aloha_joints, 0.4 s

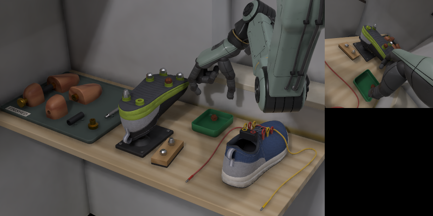R joints 59 21 83 36 -94 -71, 462 -387 920, 0 0 -100, 95 32 0, 52, tips 20 4 149, 20 97 144, 8 53 89, -13 49 79. Torso joints 754. Camera -183 850 1647, 48 -73 -49, -85 -53 -4
[1.022, 0.367, 1.451, 0.626, -1.639, -1.240, 0.45, 0.020, 0.004, 0.149, 0.020, 0.097, 0.144, 0.008, 0.053, 0.089, -0.013, 0.049, 0.079, 0.754]

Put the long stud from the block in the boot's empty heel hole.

[0.966, 0.220, 1.705, 0.492, -1.502, -0.826, 0.26, 0.020, 0.020, 0.133, 0.023, 0.081, 0.130, 0.008, 0.053, 0.089, -0.013, 0.049, 0.079, 0.754]
